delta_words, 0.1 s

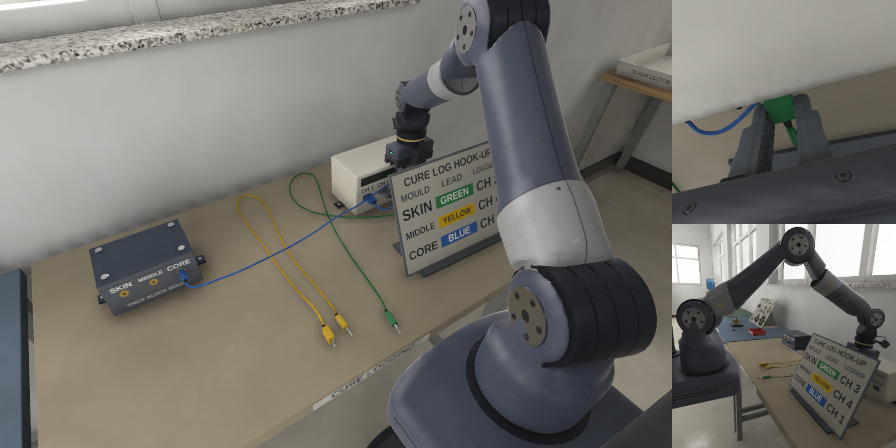R 173 571 792, 1 99 -11, 85 4 52, 19. Base. Camera 645, 0 66 75, 100 1 0

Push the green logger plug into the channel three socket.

R right 9 down 12 away 8 tipaway 0 close 19 B500500500
